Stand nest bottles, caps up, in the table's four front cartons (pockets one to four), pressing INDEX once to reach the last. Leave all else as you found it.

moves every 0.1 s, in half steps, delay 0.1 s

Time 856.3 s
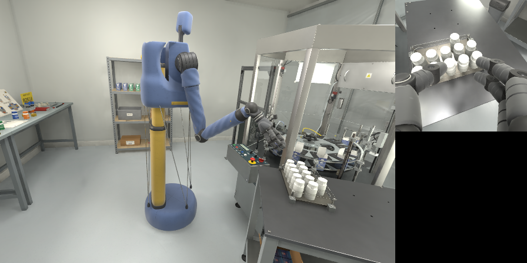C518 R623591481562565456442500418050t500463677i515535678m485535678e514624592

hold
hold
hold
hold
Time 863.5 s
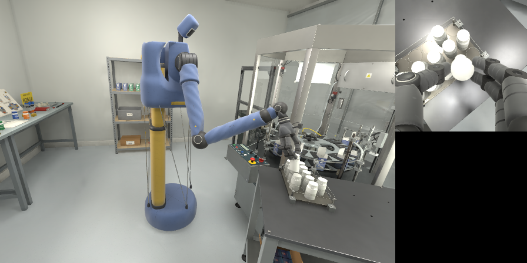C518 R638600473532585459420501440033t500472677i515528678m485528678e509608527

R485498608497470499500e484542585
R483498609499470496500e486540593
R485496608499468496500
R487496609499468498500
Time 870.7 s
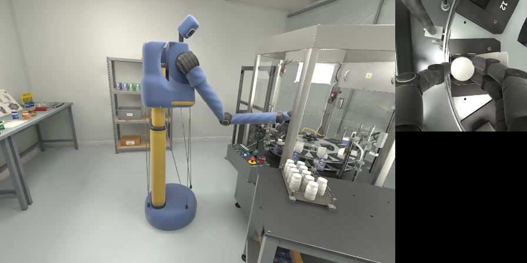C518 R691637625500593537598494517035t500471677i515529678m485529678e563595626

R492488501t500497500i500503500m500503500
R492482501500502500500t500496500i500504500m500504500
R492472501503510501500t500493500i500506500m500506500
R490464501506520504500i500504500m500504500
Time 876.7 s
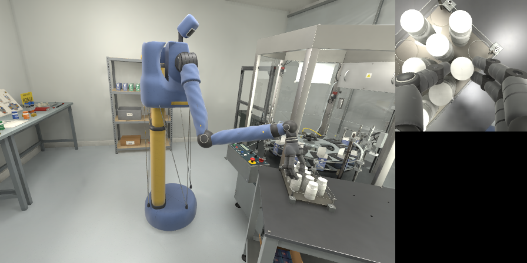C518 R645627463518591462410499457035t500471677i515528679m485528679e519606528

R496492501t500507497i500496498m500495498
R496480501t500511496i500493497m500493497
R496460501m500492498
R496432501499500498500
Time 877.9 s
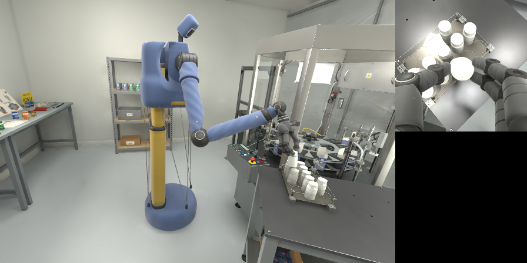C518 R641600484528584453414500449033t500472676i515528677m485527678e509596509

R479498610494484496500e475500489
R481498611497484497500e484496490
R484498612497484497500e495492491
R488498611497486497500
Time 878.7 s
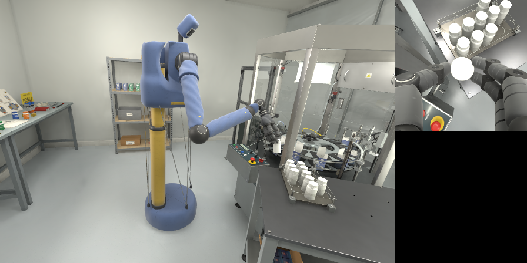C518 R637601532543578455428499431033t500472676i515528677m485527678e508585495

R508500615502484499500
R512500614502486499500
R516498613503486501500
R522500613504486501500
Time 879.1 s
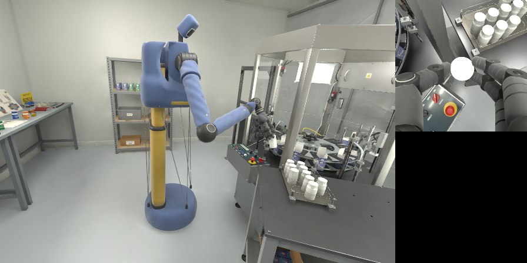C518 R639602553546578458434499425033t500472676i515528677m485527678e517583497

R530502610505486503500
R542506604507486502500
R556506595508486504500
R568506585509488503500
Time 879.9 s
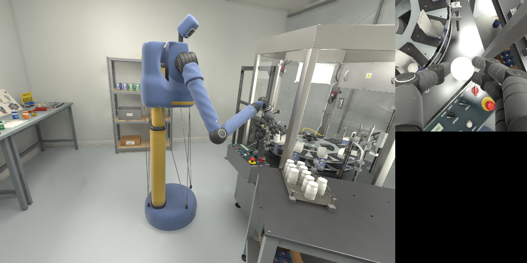C518 R668606590547585476448505415033t500472676i515528677m485527678e541602540

R602510530511494503500
R598510525509496503500
R591508521509496501500
R570504515508496499500
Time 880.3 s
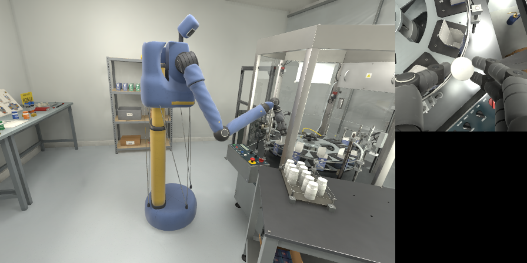C518 R687609595545588483450509414033t500472676i515528677m485527678e548605560

R543502509504498501500
R520498504
hold
R497496499501500497500
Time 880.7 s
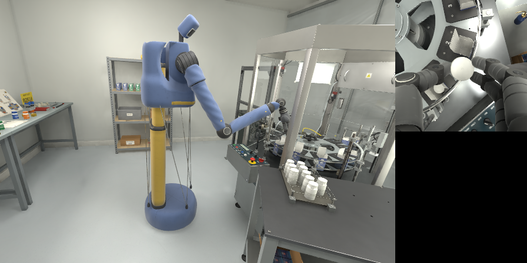C518 R696610597544589487451511414033t500472676i515528677m485527678e554604573

hold
R497496503499500498500
hold
hold
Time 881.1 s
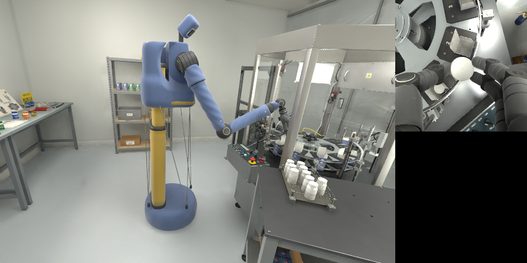C518 R695610597545588487451512413033t500472676i515528677m485527678e554605573

hold
hold
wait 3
R508500491501500502500
R520504483
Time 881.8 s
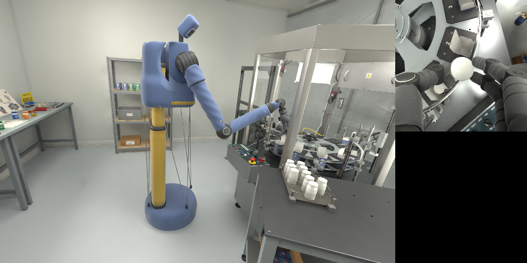C518 R696611596544589487451512414033t500472676i515528677m485527678e554605573

R534506476501500502500
R546506474499500503500
R556506478
R556506486
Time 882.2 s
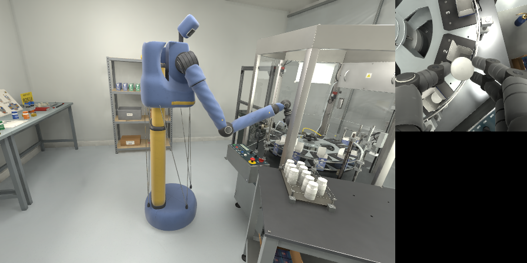C518 R704613591542590487451511413033t500472676i515528677m485527678e558603577

R548504499
R537502509
R519506506
R504512499
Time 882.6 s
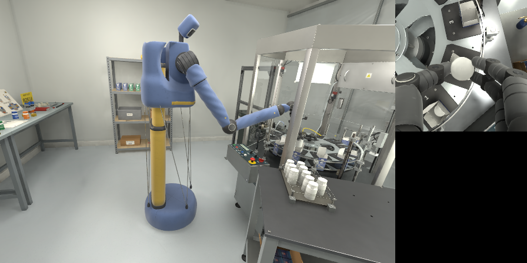C518 R715615591542590487451511414033t500472676i515528677m485527678e566598582

R489520493
R484526488
R483526487
R487526492
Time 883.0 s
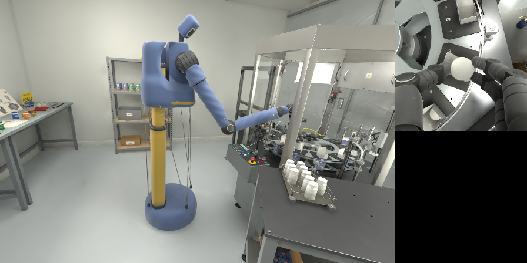C518 R712621588543590487451511414033t500472676i515528677m485527678e562600583

R491528497
R496530501498500501500
R501532502497500503500
R501536504495500504500
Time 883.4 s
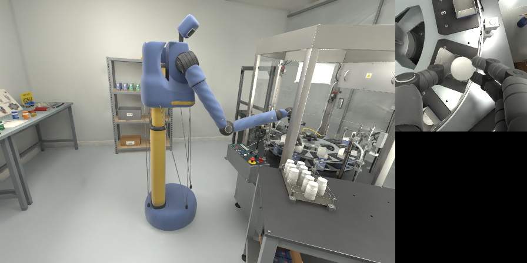C518 R712627588542590486451510413033t500472676i515528677m485527678e560602584

R501536504495500504500e507494496
R500538506495500504500
R499526504497500503500
R499516504
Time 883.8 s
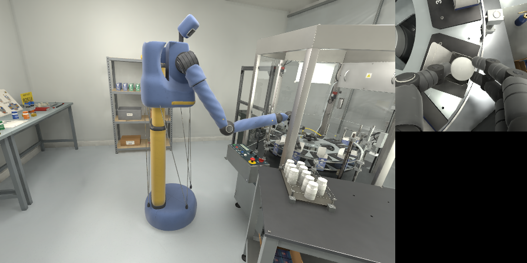C518 R712636588539591483451505413033t500472676i515528677m485527678e561601582

R499504503498500501500
hold
hold
hold
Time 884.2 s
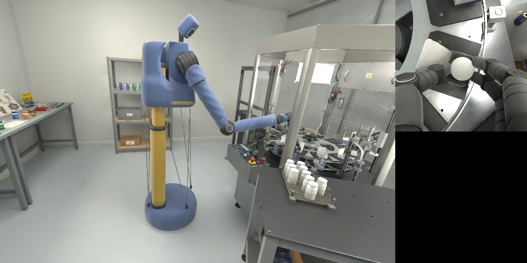C518 R712638588538591482451504413033t500472676i515528677m485527678e561601582

Rt500505499i500497500m500496499
R496496499t500499500i500499500m500499500
Rt500498500i500501500m500501500
R495494497t500497500i500503500m500503500
R493486498t500497500i500504500m500504500
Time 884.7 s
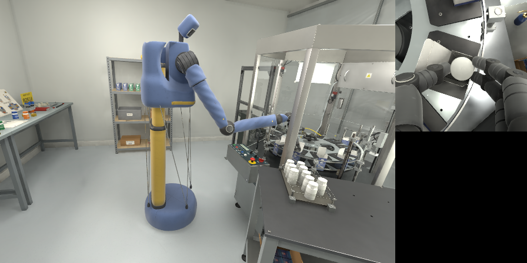C518 R712638588538591482451504413036t500470677i515529678m485528678e561601582

R492478496t500494500i500507500m500507500
R492458496497500499500i500504500m500505500
R487436494495500497500i500503500
R468420492492500494500
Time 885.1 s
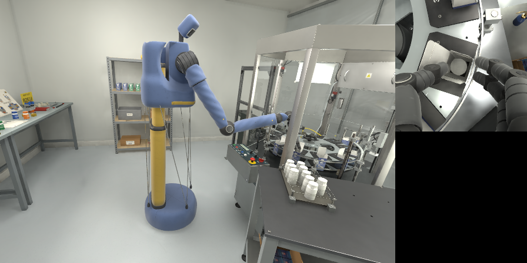C518 R711632587539590481451503413048t500464677i515535678m485535678e561600578

R443420493491500492500
R414444494492502494500
R396472498494504496500
R388488499496504495500
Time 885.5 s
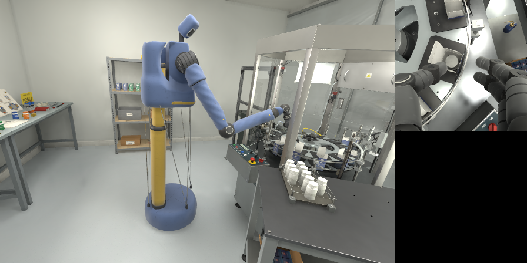C518 R701619585543587476450501413049t500463677i515535678m485535678e556601564

R387492501496504495500
R386494499496504495500
R387492497496504495500e443492407
R388492486497504497500
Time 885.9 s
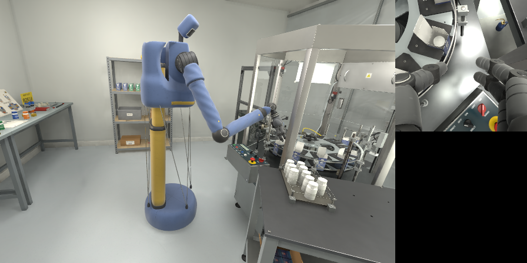C518 R677617585547584472448501415049t500463677i515535678m485535678e543602542

R393490474497506497500
R398490457497508497500
R408488444497510497500
R423488426497512499500
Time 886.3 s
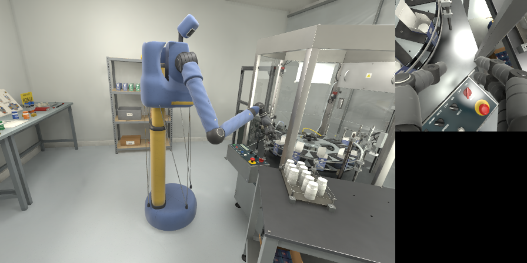C518 R653615578550580467444501417049t500463677i515535678m485535678e529592514

R438488413497514499500
R454488404497514499500
R469486397497516499500
R479488395498516501500
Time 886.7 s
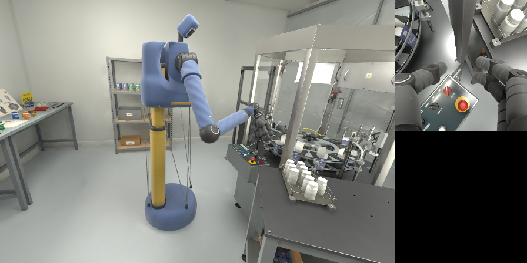C518 R641612559548579462437501422049t500463677i515535678m485535678e517586500

R484488394498516501500
R490490392501518502500
R496490390501518502500
R500490391501518502500
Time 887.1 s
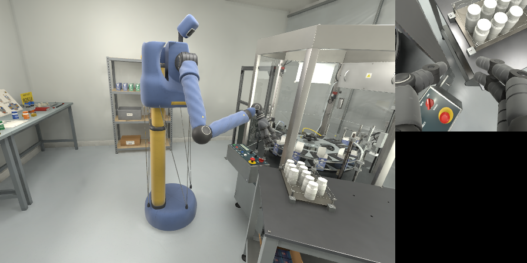C518 R638610536543580458429502430049t500463677i515535678m485535678e507589500

R504490389501520504500
R510492389504520505500
R515492390504520505500
R519494391506522504500
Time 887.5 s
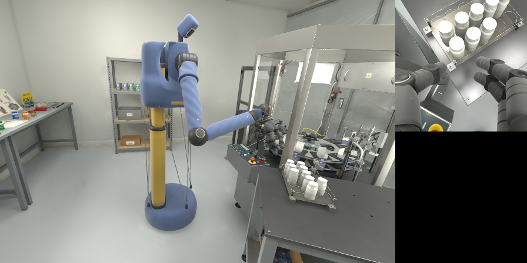C518 R639609515536582456421502438049t500463677i515535678m485535678e505593504

R524492391506522504500
R526494393508522506500
R527500395509520508500
R525522410509516508500
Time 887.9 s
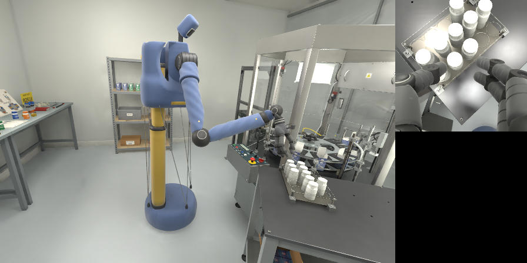C518 R645609489524587458412501452049t500463677i515535678m485535678e514596511

R520544432508514506500
R509548463506510504500
R502538487503504501500
R497520497
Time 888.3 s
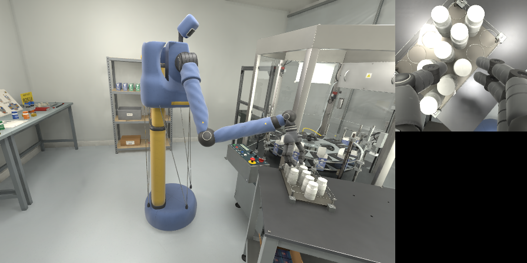C518 R648618477517591462408500460049t500463677i515535678m485535678e520599518

R496504501
hold
R498498501500500500500
R498498501
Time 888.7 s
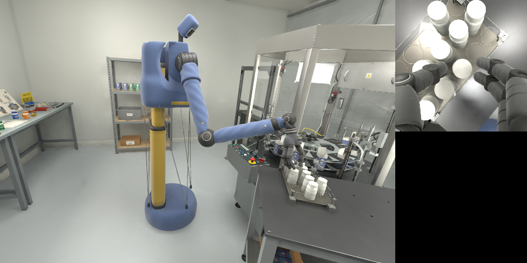C518 R648619477517591462408500460049t500463677i515535678m485535678e520600519

hold
R497508503
R498520501
R498526501
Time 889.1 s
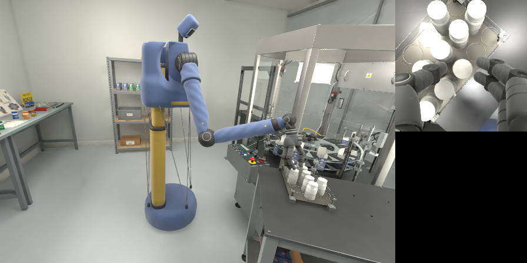C518 R648621477517591462408500460049t500463677i515535678m485535678e520601521

R499524503t500504500i500496500m500495500
R499516503t500505500i500495500
R496508501t500505500i500495500m500495500
R496502501t500505500i500495500m500495500
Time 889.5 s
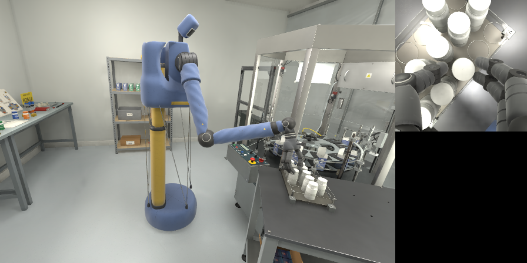C518 R648627477517591462408500460042t500467677i515532678m485531678e520603524

Rt500505500i500495500m500495500
Rt500505500i500495500m500495500
Rt500501500i500499500m500499500
R498492501t500504499i500498499m500496499
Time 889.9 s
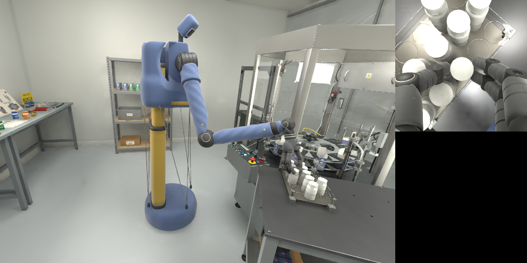C518 R648627477517591462408500460035t500470677i515528678m485528679e519603524

R498480501t500508497i500495498m500494498
R498462501498502501500t500511496i500493498m500491497
R496434501496502499500t500510497
R495410504495500497500t500510497i500493498
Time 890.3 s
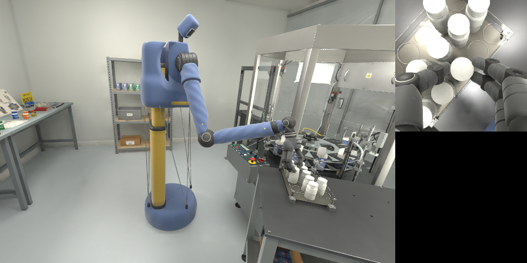C518 R648622477516590461408500461033t500472676i515527678m485528678e520599517

R493398511492498496500
R490400526487494494500
R479428557487486492500
R470464588489476493500
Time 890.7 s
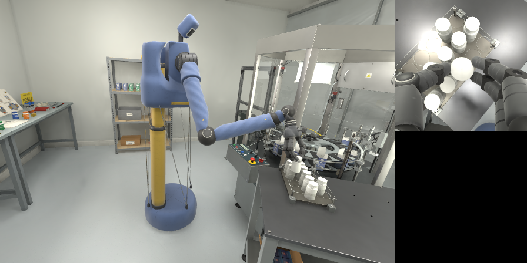C518 R647602481522586454409500458033t500472676i515527678m485528678e516590504

R466488603492472494500
R468492607494472494500
R470498609494472496500
R474500607494472496500
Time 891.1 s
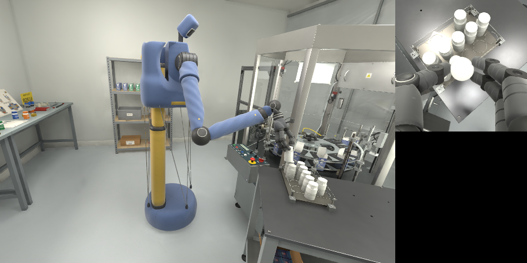C518 R642600499533582454418501443033t500472676i515527678m485528678e508591503

R478500608495474497500
R483500611497474497500
R490498611499474496500
R492500612499476498500
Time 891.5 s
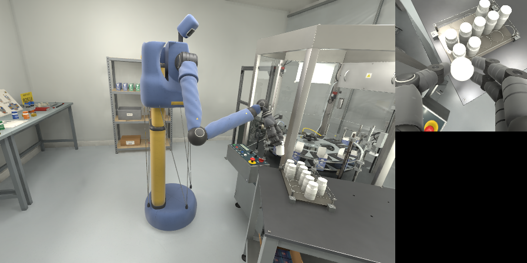C518 R638601525544579459432500426033t500472676i515527678m485528678e504592502

R499498612499478498500
R504498610499478498500
R509502613500478500500
R514502613503480501500
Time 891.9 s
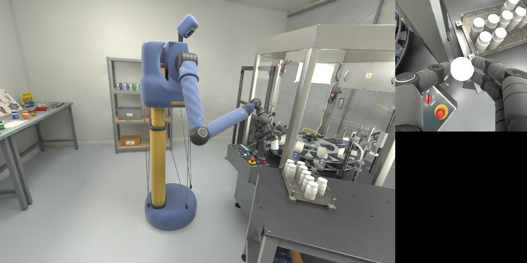C518 R639602547551578464444499417033t500472676i515527678m485528678e510591503

R521502611503480501500
R531502608504480501500
R547500598505480503500
R563502589504480505500
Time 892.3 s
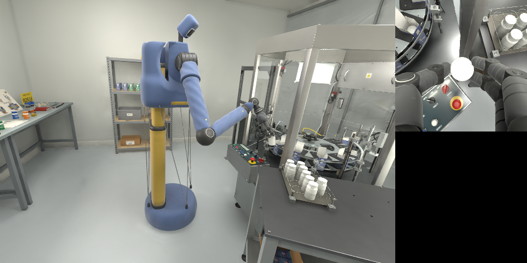C518 R644603567554579471455498411033t500472676i515527678m485528678e518595510

R579500569503480503500
R593500547503482503500
R600500524503484503500
R605500506501486504500
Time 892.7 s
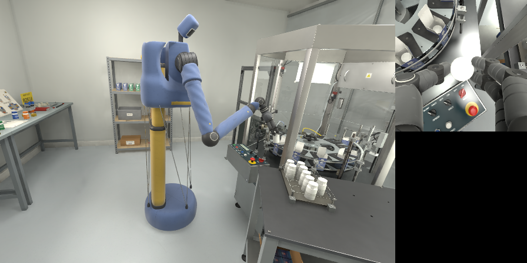C518 R660604581554582480467499405033t500472676i515527678m485528678e528607537

R605500493501490504500
R606500484503492503500
R604500477503494503500
R603504473505496503500
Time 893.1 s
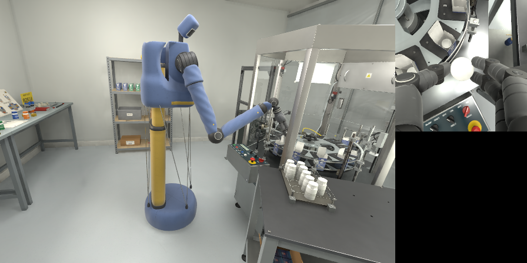C518 R686606580551585488476501403033t500472676i515527678m485528678e544610570

R603504467506498504500
R602506465508498504500
R601506461508500504500
R597508462508500504500
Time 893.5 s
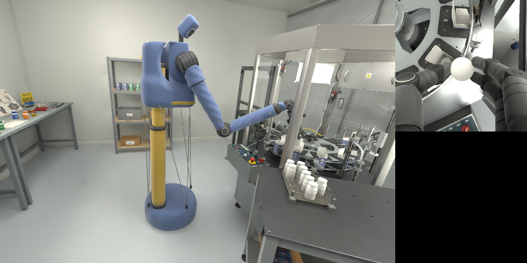C518 R708608574547588495479505402033t500472676i515527678m485528678e562601587

R593506463507500502500
R586504466507502502500
R565502475504502501500
R543498482504502499500
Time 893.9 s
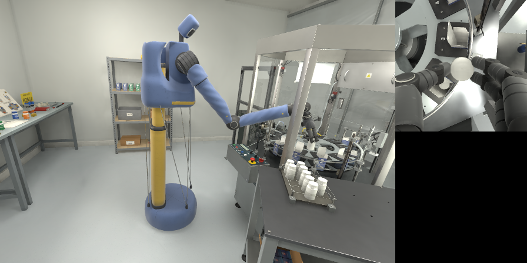C518 R728611567544590500478511403033t500472676i515527678m485528678e578587592

R518496490502500499500
hold
hold
hold
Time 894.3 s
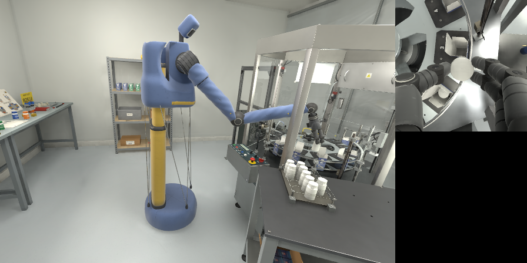C518 R732611565544590502479512403033t500472676i515527678m485528678e581585592

hold
hold
R506500500
R518502498
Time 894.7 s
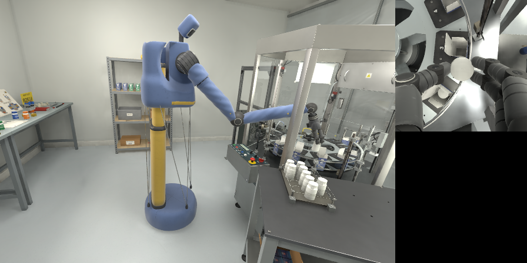C518 R732611565544590501478512403033t500472676i515527678m485528678e581585592

R538502500499502503500e537460490
R553504502
R559504508
R556504518
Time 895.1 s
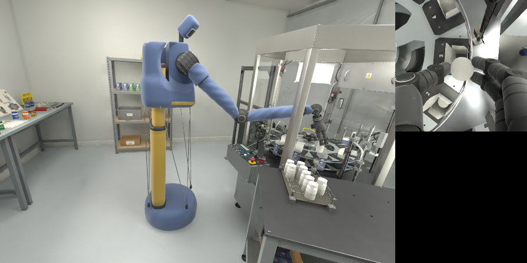C518 R742613565542591500477511403033t500472676i515527678m485528678e587578591

R544502526
R528502529
R513504521
R502512506
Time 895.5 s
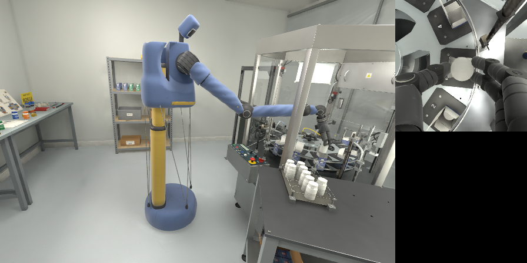C518 R751616569542591500477511403033t500472676i515527678m485528678e595567593

R495520491
R492526482
R492526482
R493526485
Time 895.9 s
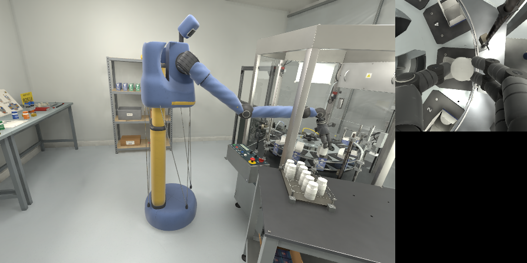C518 R750621566543591501478511403033t500472676i515527678m485528678e594569592

R494526496
R496528499497500499500
R497532503494500500500
R499534504494500502500
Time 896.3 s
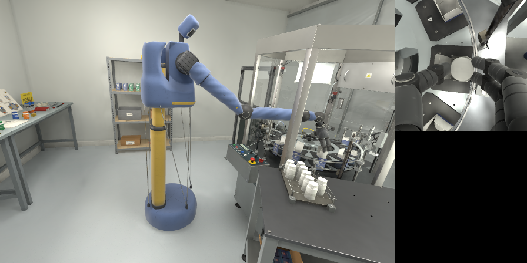C518 R750629566542591499478509403033t500472676i515527678m485528678e593569592

R500536506494500502500
R498536507492500501500
R496528506
R497516503
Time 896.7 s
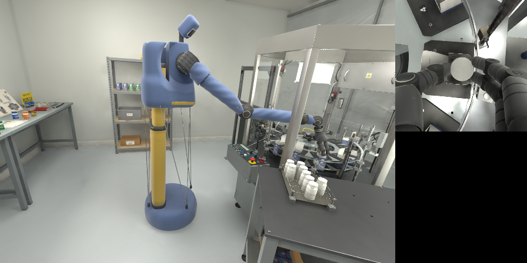C518 R750637566541591495478505403033t500472676i515527678m485528678e594568592

R496504501498500501500
hold
hold
hold
Rt500507498i500495499m500493498
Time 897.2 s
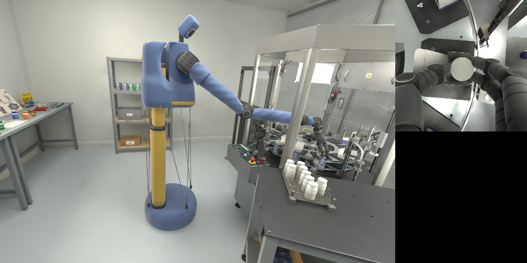C518 R750638566541591494478504403033t500472676i515527678m485528678e594568592

Rt500502500i500498500m500498500
Rt500499500i500501500m500501500
R496494499t500498500i500502500m500502500
Rt500497500i500503500m500503500
Rt500496500i500504500m500504500
